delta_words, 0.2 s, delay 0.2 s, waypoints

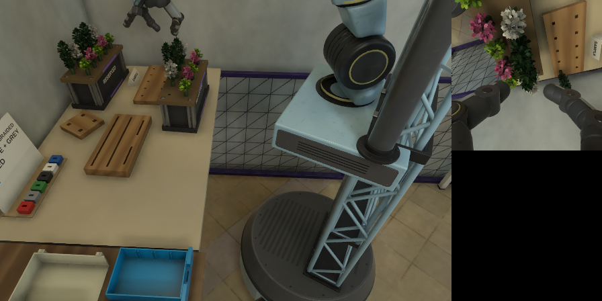R -197 393 966, 11 93 34, -92 -3 38, 42, tips 0 -34 176, 30 124 158, 0 32 178, -30 124 157. Base. Camera 1521, 0 70 71, 100 0 0

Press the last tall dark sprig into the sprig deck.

R left 20 down 40 away 90 ccw 25 open 1t500500500i500501499m500500500r500499500 B501500500
